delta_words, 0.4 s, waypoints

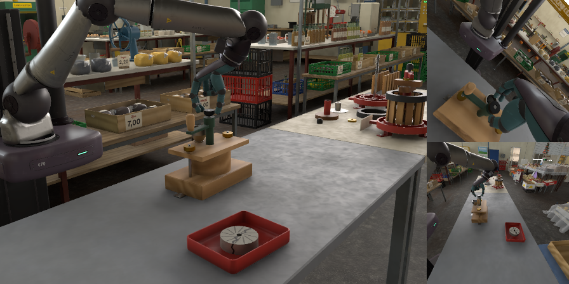R -14 239 1127, 0 100 0, -86 0 51, 39, tips 15 20 124, 24 74 125, 6 74 125, -10 40 66, -21 39 59. Base. Camera 446, 0 28 96, 100 1 0

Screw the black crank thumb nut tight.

R right 0 tipaway 0 close 13t500507500i500494500m500492500r500500500l500500500 B500500500
